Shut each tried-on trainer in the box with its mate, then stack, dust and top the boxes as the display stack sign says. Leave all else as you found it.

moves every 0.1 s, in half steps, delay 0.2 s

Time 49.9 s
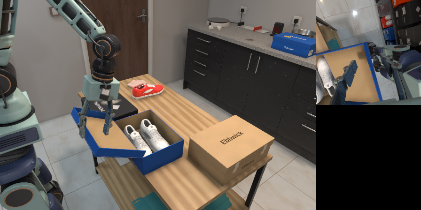C532 R448621399477596485419473448068e398499430

hold
hold
R501528498508500488500
R501558498517500475500
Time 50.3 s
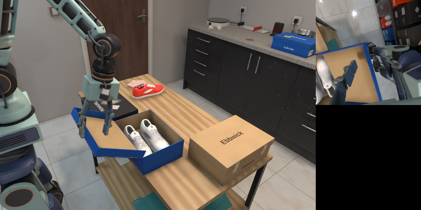C532 R448621399477596485419472448068e398499430

R499568497520500470500
R498566499520500470500
R499556497515500474500
R503538499512500479500
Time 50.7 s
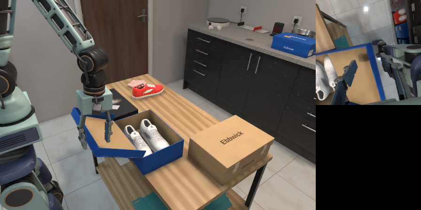C532 R448635399496600498416496446068e399499425

R524496514506500487500
R547454530
R562434545
R569432552499500502500
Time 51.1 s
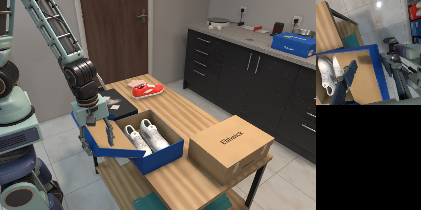C532 R453635402506600504416507446069e397498423

R572436554499500504500
R573444560498500506500
R576458566497500505500
R576470574497500505500
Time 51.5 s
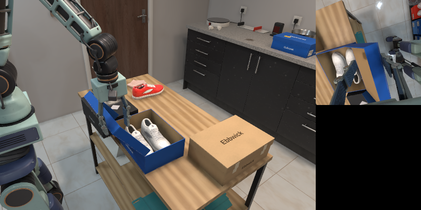C532 R468621413503600502416504446069e397498428

R574484580494500508500
R569500584492500512500
R562518586490500515500
R557532587490500518500
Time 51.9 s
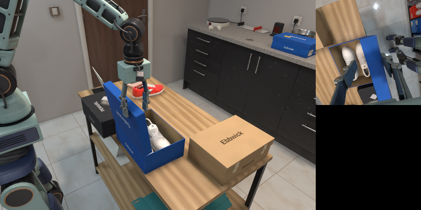C532 R486617432495600496416494446068e410505438

R553544585490500518500
R551554578489500516540
R548560574490500515540
R547566573491500513540
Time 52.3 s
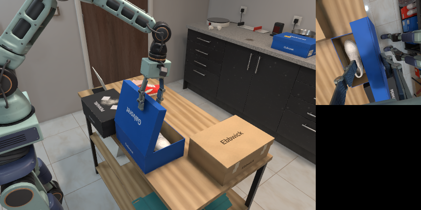C532 R496626448482598489418479447069e428522452

R543574568492500512540
R537580562493500510530
R527584543497500508500
R514588522499500504500
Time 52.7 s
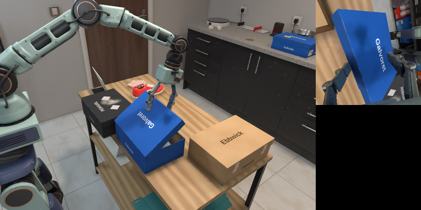C532 R505641463472594482421466449117e443547460

R507590505499500502500
R499586497499500502500
R484560484499500502500
R467528470498500503500
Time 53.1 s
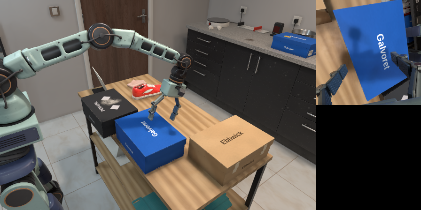C532 R506661465468593480422462450120e449564460

R456506462498500503500
R454500461498500503500
R456498462498500503500
R462498467498500503500
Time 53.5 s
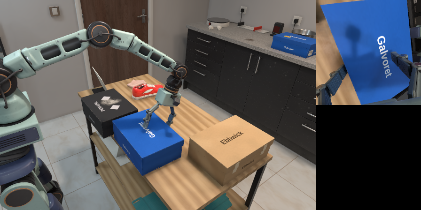C532 R497664457466592479423460451120e446557461

R479498481
hold
hold
R500500500499500502500
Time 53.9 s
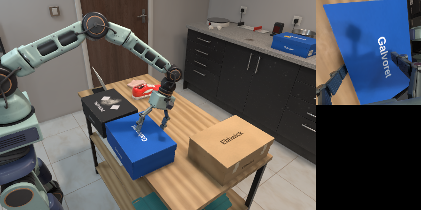C532 R493664454465591478423459451120e444552461

hold
hold
R513474506501500498500
R524444511502500494518
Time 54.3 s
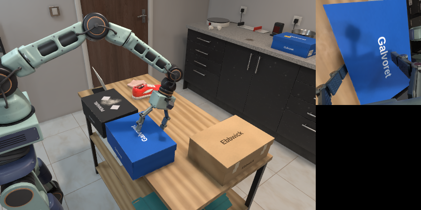C532 R493664454464591478424458451120e444553461

R523416501501498488500
R516408480496496485500
R528422449485494475500
R543444423476492464500
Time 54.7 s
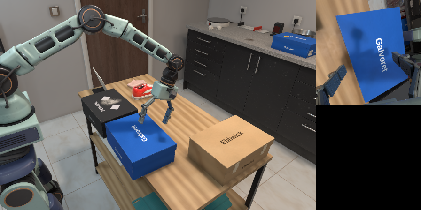C532 R498646452474593475421465450138e440542460

R549460410471492458500
R552462407469490457500
R553464408468490459500
R554464406468490459500
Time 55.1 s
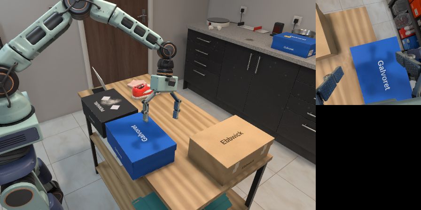C532 R509637432505589456416480450138e430532464

R554464406466490457500
R553464405467490456500
R553466405469490457500
R548470405472488459500
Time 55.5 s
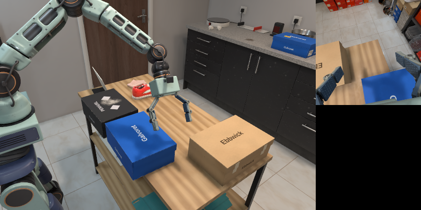C532 R519630414531574440415493448138e424533472

R537480400477486463500
R525494396484486467500
R506516395496486478500
R489536400507484490500
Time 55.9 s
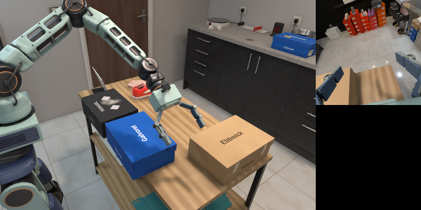C532 R527626393554553434420507441138e425547482

R468554408518484502500
R455566421526484511500
R448572435533482515500e546420355
R440576449538480516500e535422332
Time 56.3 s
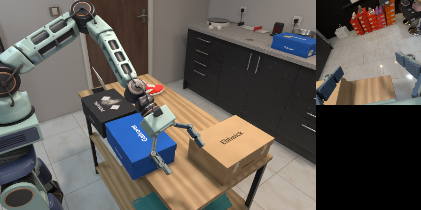C532 R521637373561560447427515433138e436542466

R430576471543476515500e521430313
R425572492549470510500e510452315
R423564517553468505500
R423558542553466500500
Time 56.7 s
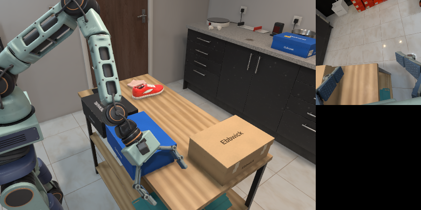C532 R505655367561577485440534428138e442530430

R424550562555466494500
R425544574554466491500
R428538579553466490500e522570404
R431536583552466487500e523588409
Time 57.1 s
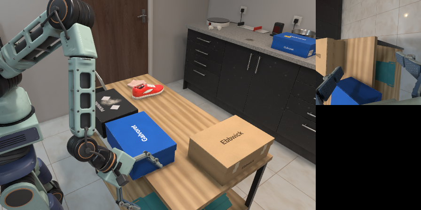C532 R489664381564571531460564435138e444535403

R430536585552468487500
R430536585552468487500
R431534583551468486500
R429534582551468486500
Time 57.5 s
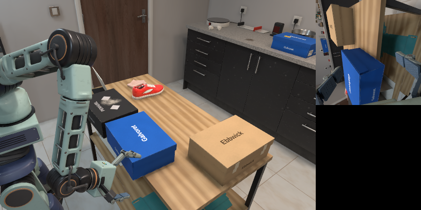C532 R474671400558545568481589458138e448555384

R430534581551468486500
R431534579548470487500e481630446
R444526564538476490500e471602451
R461518543527482492500e472572464
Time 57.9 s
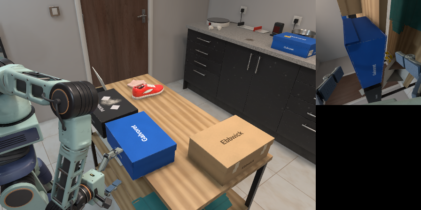C532 R461677415545513588496599487138e446583372

R479510524514490497500e484538481
R494504508503496499500e495510494
hold
hold
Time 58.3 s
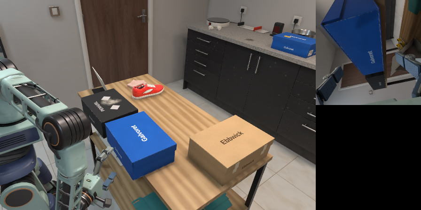C532 R455679421538499593501600501138e442593366

hold
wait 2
R502502501
hold
hold
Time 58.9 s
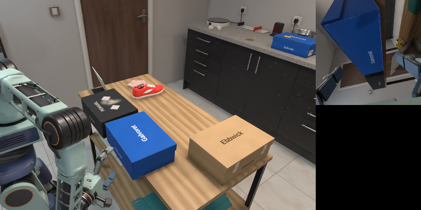C532 R456679421538500593500600500138e442593367

hold
R510496528500502500500
R521492558
R525492570500502500500
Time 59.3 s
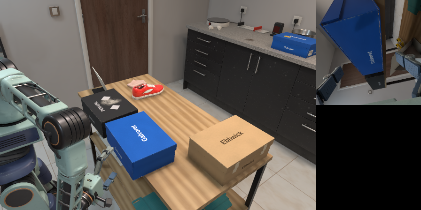C532 R457679426539500592500600500138e443592367

R521494561500504500500
R518496548
R514498536500500500462
R510500521
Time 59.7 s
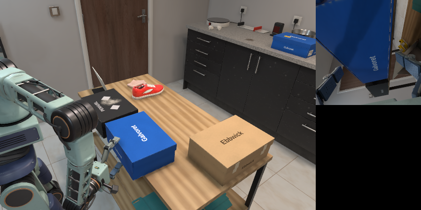C532 R461678437540500592500600500138e447591373

R503500509
hold
hold
hold
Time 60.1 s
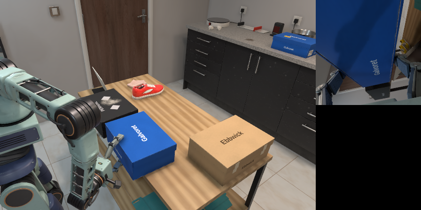C532 R462678440540500592500600500108e448591375

hold
hold
R500478500
R500454500
R502428501
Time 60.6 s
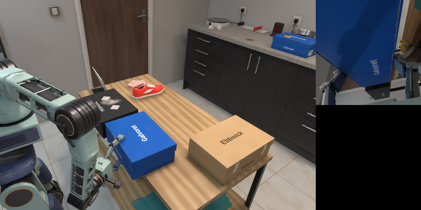C532 R462677440540501592499600499107e448589375

R499412502
R500408500
R500406500
R500410500
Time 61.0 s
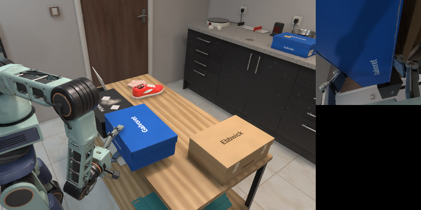C532 R462657440540502592498600498107e448571376

R499414502
R499432502
R500452500
R501476498
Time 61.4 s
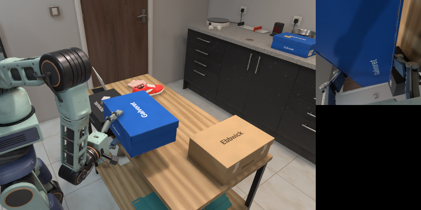C532 R462643440540502592498600498107e444554379

hold
R500496500
hold
hold
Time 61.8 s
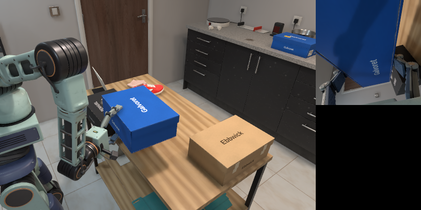C532 R462640440540501592499600499107e443551379

R498498499
hold
R497498498
hold
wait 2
